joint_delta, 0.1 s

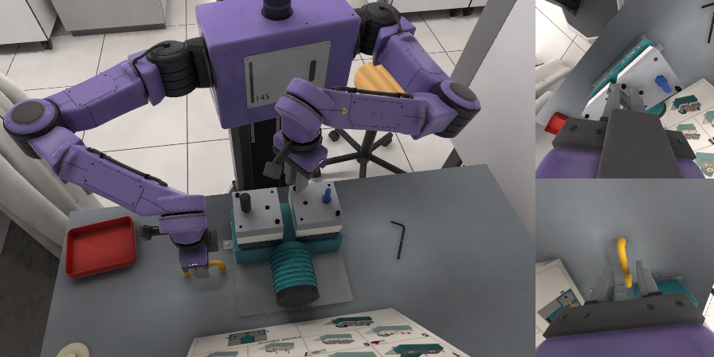R joints 97 74 78 121 -59 -102 -1, 428 -291 60, 0 0 -100, -99 17 0, 39. L joints 87 8 109 102 -35 -140 -96, 368 -59 186, 0 0 -100, 90 44 0, 19. Torso joints 656. Base. Camera 770 -243 807, -56 17 -81, 30 95 -1

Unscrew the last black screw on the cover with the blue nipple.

R498500502500500499500500 L474499496509473503406500 B500500500
